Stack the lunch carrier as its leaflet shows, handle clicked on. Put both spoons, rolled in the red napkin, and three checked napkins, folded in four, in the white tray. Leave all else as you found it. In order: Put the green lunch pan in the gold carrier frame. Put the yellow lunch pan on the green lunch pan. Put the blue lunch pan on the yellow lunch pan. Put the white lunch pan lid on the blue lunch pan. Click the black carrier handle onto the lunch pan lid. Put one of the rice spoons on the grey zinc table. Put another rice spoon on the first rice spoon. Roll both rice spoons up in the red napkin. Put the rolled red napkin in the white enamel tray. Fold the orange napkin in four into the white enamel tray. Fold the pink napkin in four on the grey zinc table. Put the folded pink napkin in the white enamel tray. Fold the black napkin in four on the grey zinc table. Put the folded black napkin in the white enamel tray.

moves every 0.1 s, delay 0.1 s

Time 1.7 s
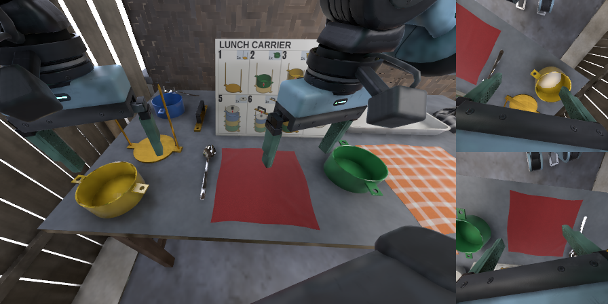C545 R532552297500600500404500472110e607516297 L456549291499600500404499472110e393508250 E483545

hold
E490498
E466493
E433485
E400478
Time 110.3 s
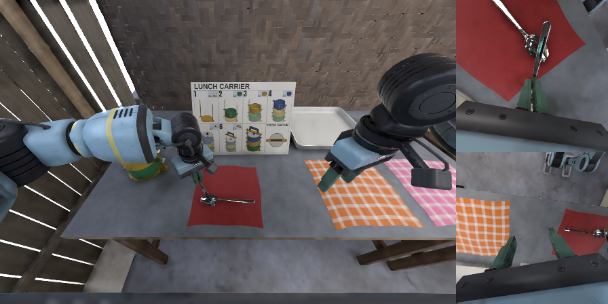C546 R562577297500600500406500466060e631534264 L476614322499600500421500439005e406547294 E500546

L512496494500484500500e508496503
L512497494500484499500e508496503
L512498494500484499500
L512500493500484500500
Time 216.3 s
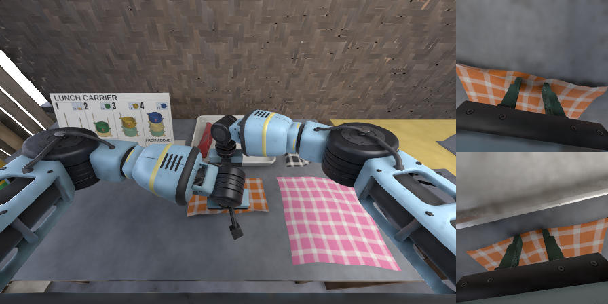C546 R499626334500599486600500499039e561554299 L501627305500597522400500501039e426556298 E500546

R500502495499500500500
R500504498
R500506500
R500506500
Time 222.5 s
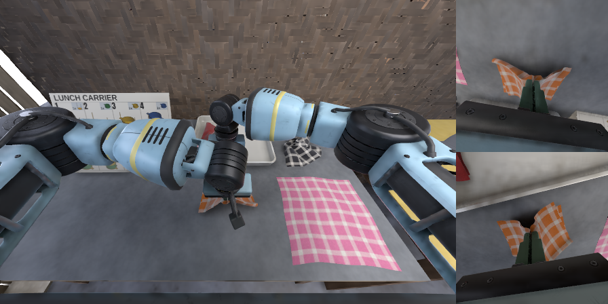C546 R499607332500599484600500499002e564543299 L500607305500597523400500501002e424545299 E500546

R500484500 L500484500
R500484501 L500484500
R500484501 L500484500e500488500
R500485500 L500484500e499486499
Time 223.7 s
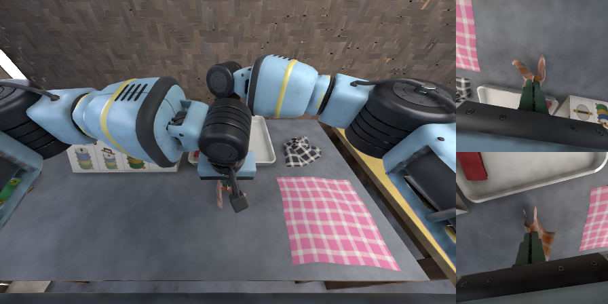C546 R499590332500599484600500499002e564534299 L500590305500597523400500501002e423534298 E500546

hold
hold
hold
hold
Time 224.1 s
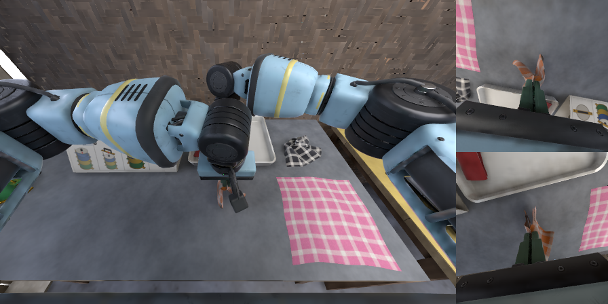C546 R499590332500599484600500499002e564534299 L500590305500597523400500501002e423534298 E500546

hold
hold
hold
hold
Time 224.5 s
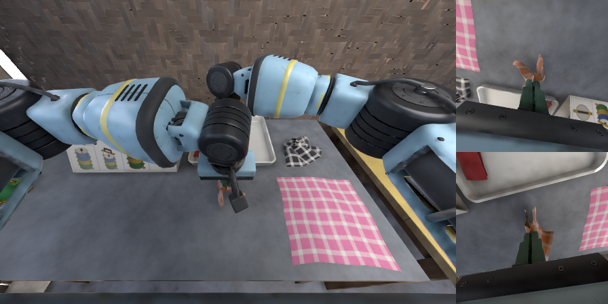C546 R499590332500599484600500499002e564534299 L500590305500597523400500501002e423535298 E500546

hold
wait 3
R501499500500501500500 L500499500500501500500
R504497501500507500500 L496497501500507500500
R507494502500514500500 L493494503500514500500
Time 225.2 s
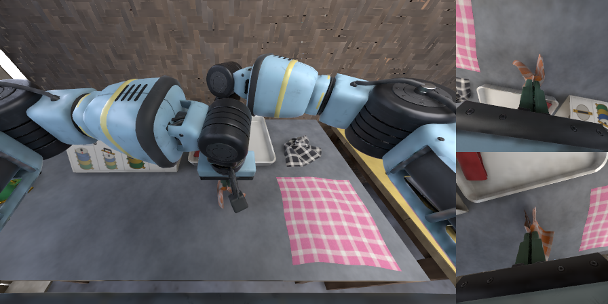C546 R500590332500599484600500498002e565534299 L500589305500597523400500503002e422534298 E500546

R509493502500517500500 L491493504500517500500
R509493501500517500500e513491498 L491493504500517500500
R509493501500518500500e513493498 L492493505500518500500
R508493500500518500500e513495498 L492493506500518500500
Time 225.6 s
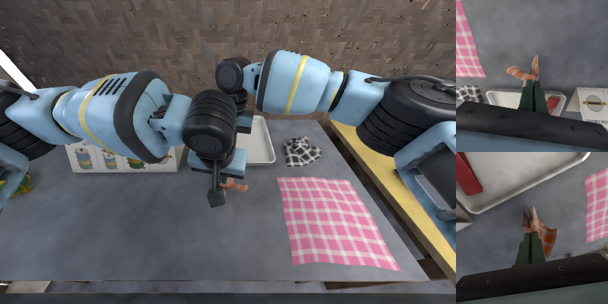C546 R503586333496599485596500473002e571531298 L496586307506597522404500527002e415534296 E500546

R508494500500517500500e512495498 L492494506500517500500
R507493500500517500500 L492494506500517500500
R507493499500518500500 L493493507500517500500
R507494498499518500500 L493494507500518500500
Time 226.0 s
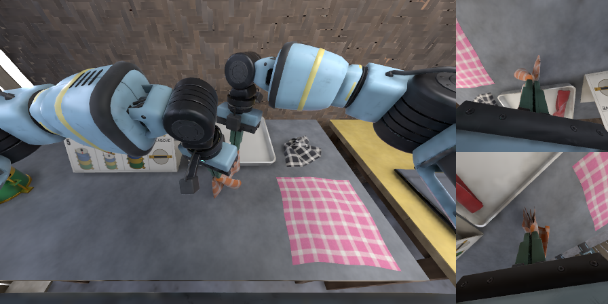C546 R507584333492599487586500449002e576530297 L493584309512597520414500551002e409535294 E500546

R507493498499517500500 L493493508500518500500
R506493497500517500500 L493493508500518500500e491498496
R506496497500518500500e512493497 L494496509500517500500
R506499496500518500500e511493496 L495499509500517500500
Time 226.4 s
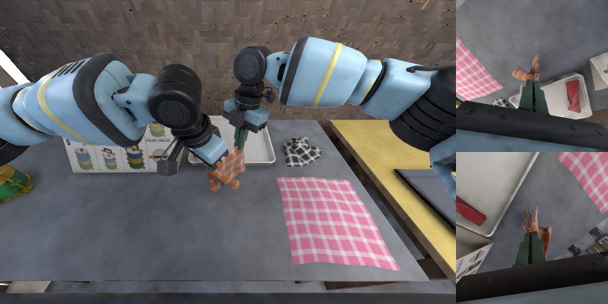C546 R509581332489599489570500428002e581528295 L490581313516597516430500572002e405534292 E500546

R505499497500517500500 L495499509500518500500
R505501496500517500500 L495501509500518501500
R504499496500518500500 L496499510500517500500
R504501495500518500500 L496500511500517500500
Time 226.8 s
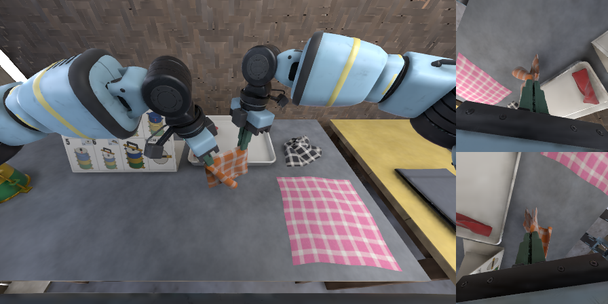C546 R512580330486599493549500413002e586526294 L488580317520597511451500587002e403536292 E500546

R504500495500517500500 L496500511500517500500
R504500495499517500500e508494496 L497500511500518500500
R502500495499517500500e506492496 L498500511501518500500
R501500495500517500500 L499500511501518500500
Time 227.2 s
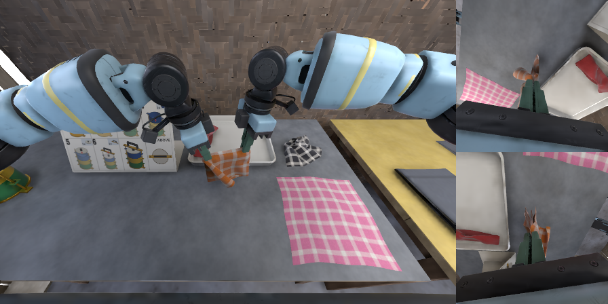C546 R513581328485599496525500403002e589524292 L487581322522597505476500597002e403538292 E500546

R501501495500518500500 L499501511500517500500
R501500495500516500500 L499500510500516500500
R501499497500510500500 L499500506500510500500
hold
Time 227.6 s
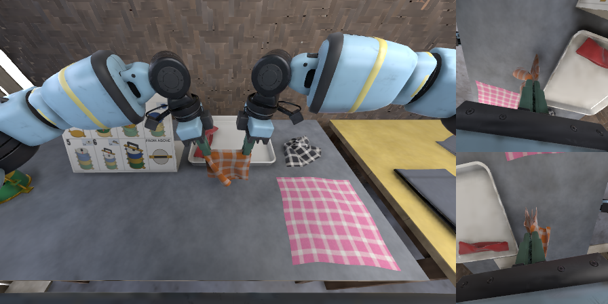C546 R513581326484599500501500400002e591523291 L486581326523597500499500600002e405540293 E500546

hold
hold
B501500500
B505496500
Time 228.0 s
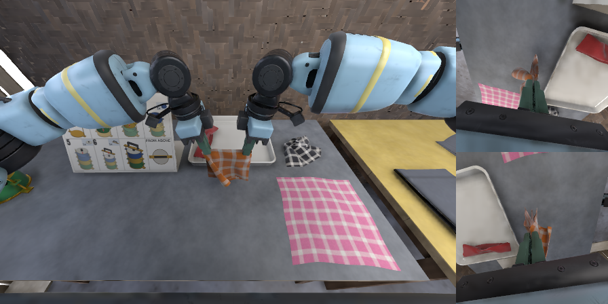C546 R513581326484599500500500400002e591523291 L486581326523597500500500600002e405540293 E500546

L500500501 B513489500
R502501501 L501500502500501501500 B523481499
L503501503 B532475499
B538470499
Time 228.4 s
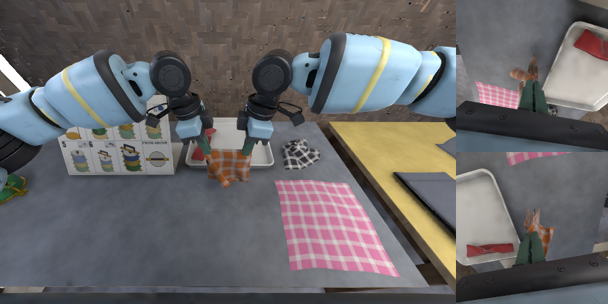C546 R514581326484599500500500400002e593523294 L486581326523597500501500600002e407540296 E500546

B541468499
B542467499
B540469499
R500500500 B535472499
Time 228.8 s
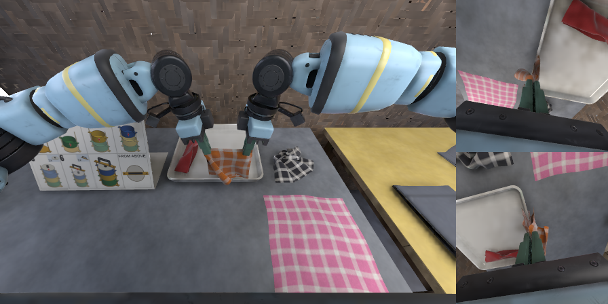C546 R513581326484599500500500400002e593523293 L486581326522597500501500600002e407540295 E500546

B528477499
B520484500
B510492500
hold
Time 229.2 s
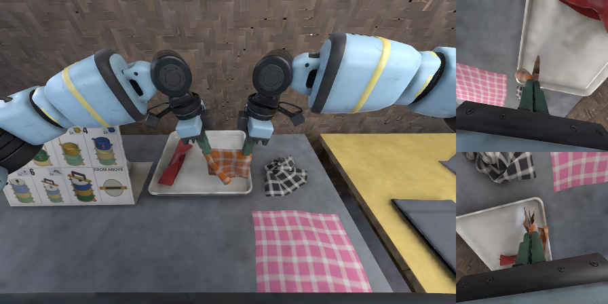C546 R513581326484599500500500400002e591523291 L486581326522598500501500600002e405540293 E500546

hold
hold
hold
hold
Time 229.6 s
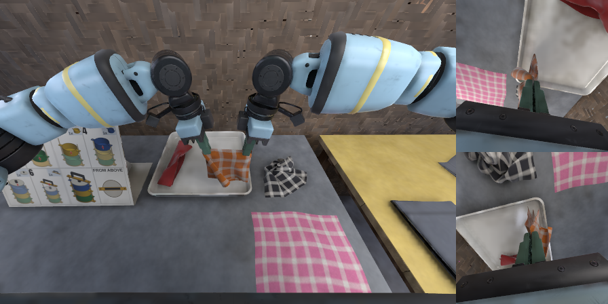C546 R513581326484599500500500400002e592523292 L486581326522597500501500600002e406540294 E500546

hold
hold
hold
hold
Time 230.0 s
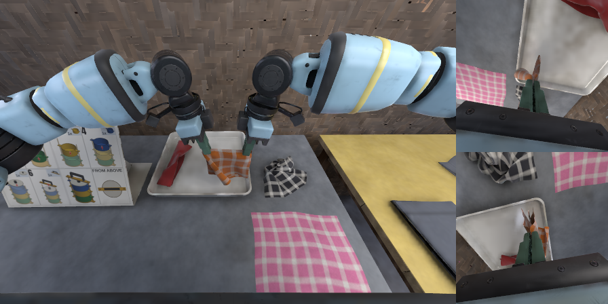C546 R513581326484599500500500400002e591523291 L486581326522597500501500600002e405540293 E500546

hold
R500500500
hold
hold
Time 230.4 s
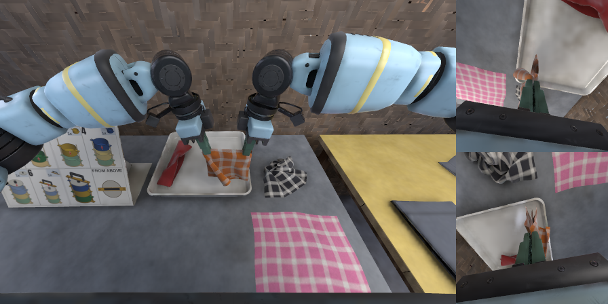C546 R513581326484599500500500400002e591523291 L486581326522597500501500600002e405540293 E500546

hold
hold
L500500500
hold
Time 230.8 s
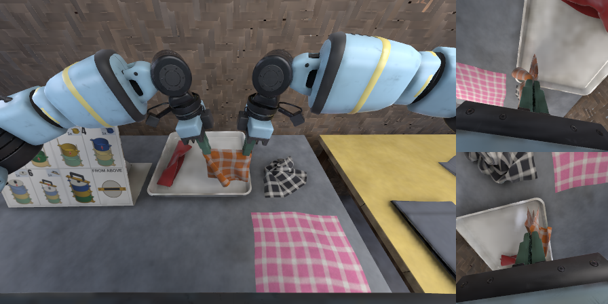C546 R513581326484599500500500400002e591523291 L486581326522597500501500600002e405540293 E500546

hold
hold
hold
hold
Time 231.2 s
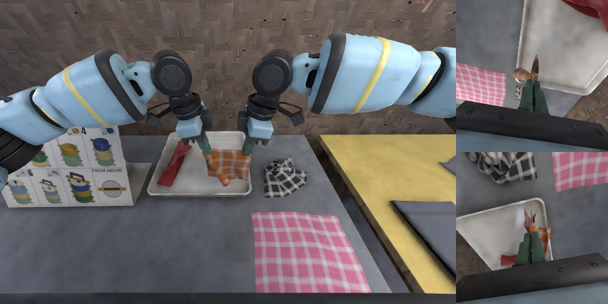C546 R513581326484599500500500400002e591523291 L486581326522597500501500600002e405540293 E500546

hold
hold
hold
hold
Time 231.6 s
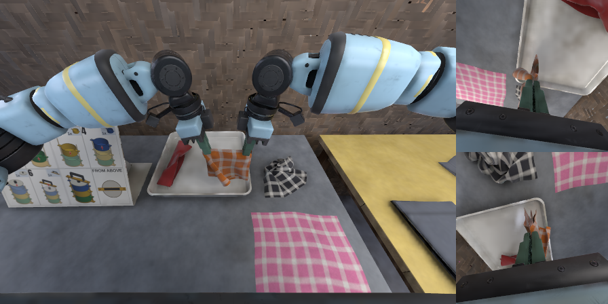C546 R513581326484599500500500400002e591523291 L486581326522597500501500600002e405540293 E500546

hold
hold
hold
hold
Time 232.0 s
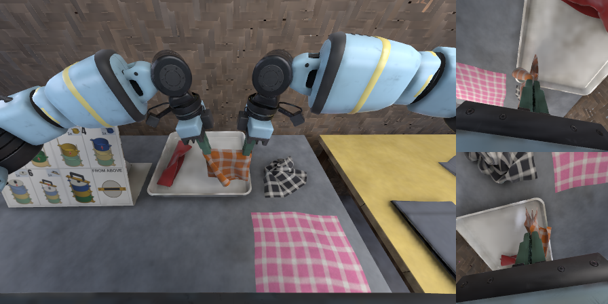C546 R513581326484599500500500400002e591523291 L486581326522597500501500600002e405540293 E500546

hold
hold
hold
hold
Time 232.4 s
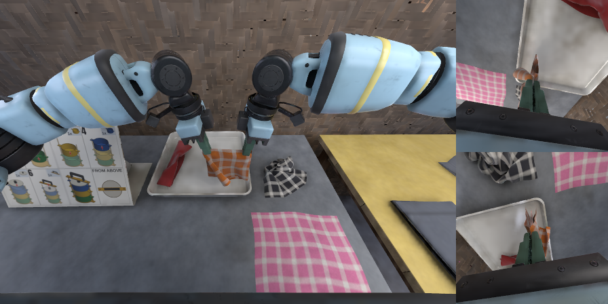C546 R513581326484599500500500400002e591523291 L486581326522597500501500600002e405540293 E500546

hold
hold
R501500509504500500500 L500500509504500501500
R501500519507500500500 L500500519507500502500
R501500523509500500500 L500500522508499503500
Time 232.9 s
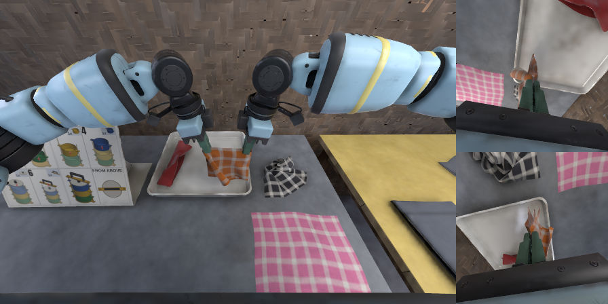C546 R514581330484599505500505400002e591523292 L486581330521598505501495600002e407540294 E500546

R501500523509500500500 L500500522509499503500
R501499523509500500500 L499500523510499503500
R501499523509500500500e498498500 L499500522509499503500
R501499523509501500500e497496500 L499500522509499503500
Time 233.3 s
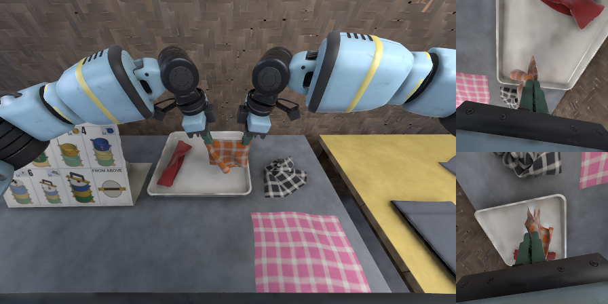C546 R514581340484597518500518402002e590523292 L486581340517597518500482598002e409538295 E500546

R502499523509501500500 L500500522509500503500
R502500523510500500500 L500500523510499503500
R501502523510500500500 L499502523510499503500
R501502523510500499500 L499502524510499503500
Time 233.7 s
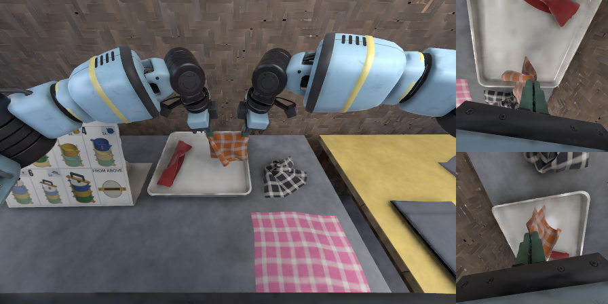C546 R514581349484594531500531405002e589523292 L487582349513594531500469595002e412538296 E500546

R501502523510500499500 L499501524509498503500e507497502
R501502524510500500500e497501501 L499502524509498503500e508495502
R501502524509501500500 L499501523510499503500e507498502
R501500524509501500500 L499501523510499503500
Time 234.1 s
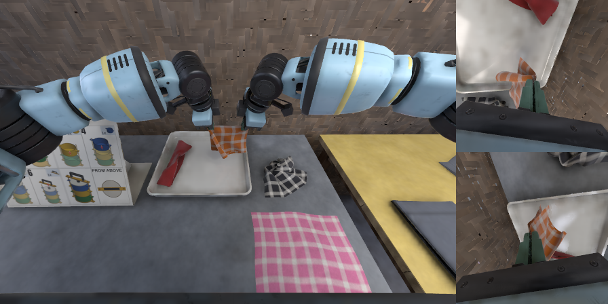C546 R514582360484589544500544410002e587524293 L487582359509590544500456590002e415537297 E500546

R501502523510500500500 L498503523510498503500
R502502523510500500500 L499502524510498503500
R502502521509500500500 L499501522509499503500
R502501514506501500500 L499501514506499502500
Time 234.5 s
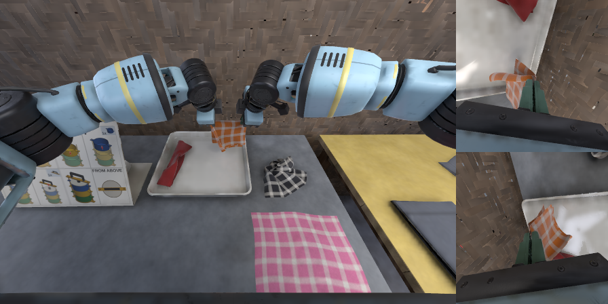C546 R514583369484582555500556417002e586526294 L487583369504583556501444583002e419538297 E500546

hold
hold
hold
hold
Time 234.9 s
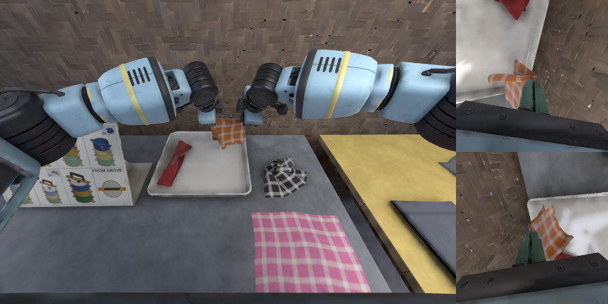C546 R515583370484581557500558418002e586527294 L487583370504582558501442582002e419538298 E500546

hold
hold
hold
hold
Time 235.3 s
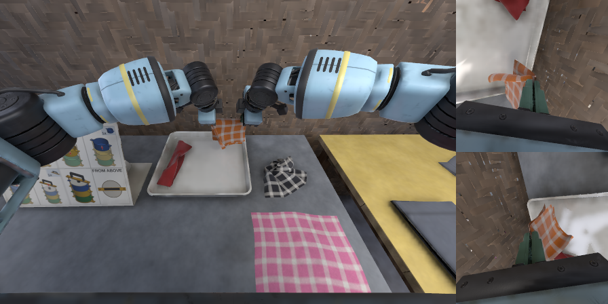C546 R515583370484581557500558418002e586527294 L487583370504582558501442582002e419538298 E500546

hold
hold
hold
hold
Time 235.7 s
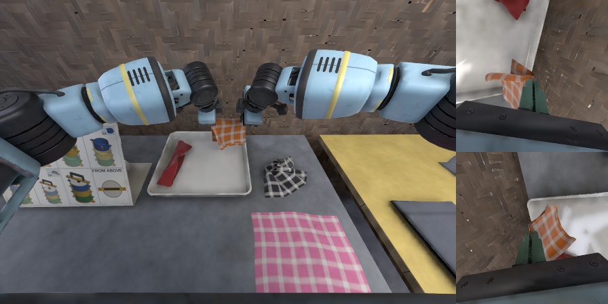C546 R515583370484581557500558418002e586527294 L487583370504582558501442582002e419538298 E500546

hold
hold
hold
hold
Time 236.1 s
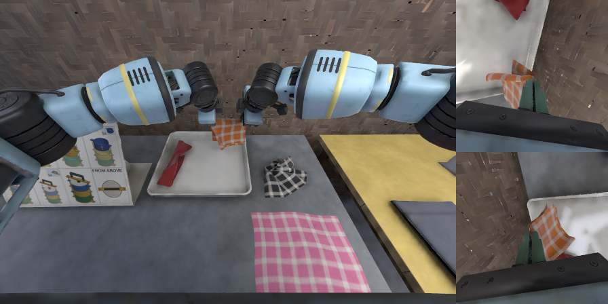C546 R515583370484581557500558418002e586527294 L487583370504582558501442582002e419538298 E500546

hold
hold
hold
hold
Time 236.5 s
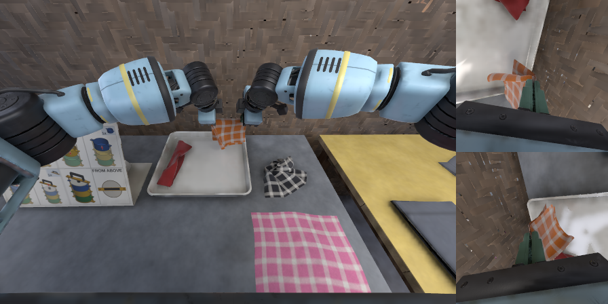C546 R515583370484581557500558418002e586527294 L487583370504582558501442582002e419538298 E500546

hold
hold
hold
hold
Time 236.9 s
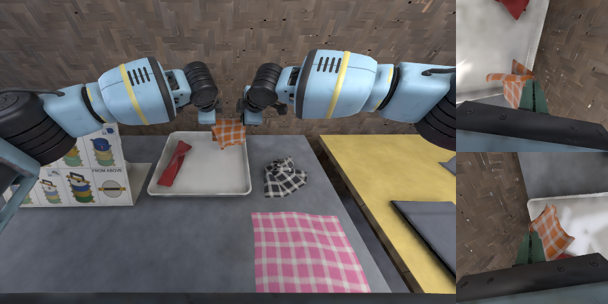C546 R515583370484581557500558418002e586527294 L487583370504582558501442582002e419538298 E500546

hold
hold
hold
hold
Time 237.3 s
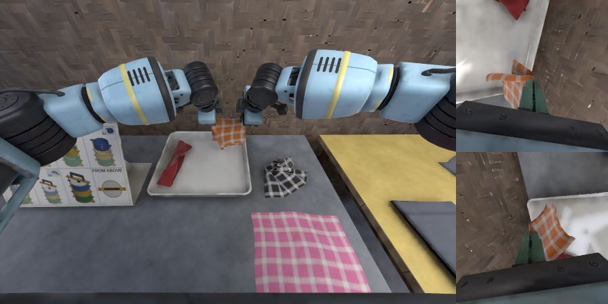C546 R515583370484581557500558418002e586527294 L487583370504582558501442582002e419538298 E500546

R501501492497500500500 L498500492497499500500
R500501484495500500500 L498501484495499500500
R501500480494500499500 L498500480494500500500
R501500479494500499500e504493497 L498500480494500500500
